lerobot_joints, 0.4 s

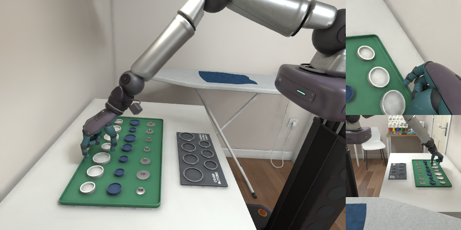R joints 14 78 24 67 16 9 -62, 700 78 41, 0 0 -100, 84 55 0, 42, tips 15 8 124, 15 85 125, 6 44 74, -10 40 66, -21 39 60. Torso joints 782. Camera 492 576 433, -2 -90 -44, -100 -2 8
{"j1.pos": 13.8, "j2.pos": 78.1, "j3.pos": 24.5, "j4.pos": 67.3, "j5.pos": 15.7, "j6.pos": 9.4, "j7.pos": -62.4, "grip.pos": 43, "thumb_x.pos": 15.1, "thumb_y.pos": 7.9, "thumb_z.pos": 124.3, "index_x.pos": 15.0, "index_y.pos": 85.5, "index_z.pos": 125.0, "middle_x.pos": 5.9, "middle_y.pos": 43.8, "middle_z.pos": 74.4, "ring_x.pos": -10.1, "ring_y.pos": 40.2, "ring_z.pos": 66.2, "little_x.pos": -21.5, "little_y.pos": 38.9, "little_z.pos": 59.9, "t1.pos": 781.7}

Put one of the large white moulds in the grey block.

{"j1.pos": 14.3, "j2.pos": 79.5, "j3.pos": 25.0, "j4.pos": 66.7, "j5.pos": 15.3, "j6.pos": 8.9, "j7.pos": -63.1, "grip.pos": 43, "thumb_x.pos": 15.2, "thumb_y.pos": 7.7, "thumb_z.pos": 124.0, "index_x.pos": 15.0, "index_y.pos": 85.6, "index_z.pos": 125.0, "middle_x.pos": 6.0, "middle_y.pos": 43.8, "middle_z.pos": 74.5, "ring_x.pos": -10.1, "ring_y.pos": 40.2, "ring_z.pos": 66.3, "little_x.pos": -21.1, "little_y.pos": 38.9, "little_z.pos": 60.0, "t1.pos": 781.7}
